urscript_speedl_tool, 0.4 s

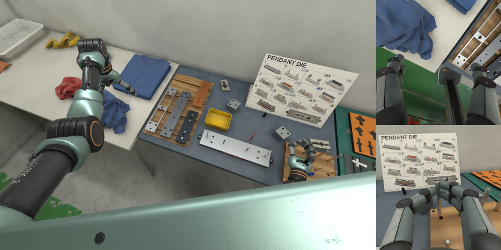R 520 693 305, 46 7 89, 89 -1 -46, 5, tips 0 -12 145, 12 10 146, -12 10 146. L -319 589 498, 0 100 0, 99 0 14, 126, tips 0 75 145, 12 -74 147, -12 -74 147. Base. Camera 807, 0 87 50, 100 0 0

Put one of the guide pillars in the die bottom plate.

speedl(in_tool([0.059, -0.203, -0.063, 0.49, 0.00, -0.02]), a=5) # right
rq_move(255) # right
set_thumb([0.000, 0.000, 0.000]) # right
set_index([0.000, 0.000, 0.000]) # right
set_middle([0.000, 0.000, 0.000]) # right
speedl(in_tool([-0.001, 0.001, -0.001, 0.00, 0.00, 0.00]), a=5) # left
rq_move(0) # left
set_thumb([0.000, 0.000, 0.000]) # left
set_index([0.000, 0.000, 0.000]) # left
set_middle([0.000, 0.000, 0.000]) # left
set_base([0.000, 0.000, 0.000])
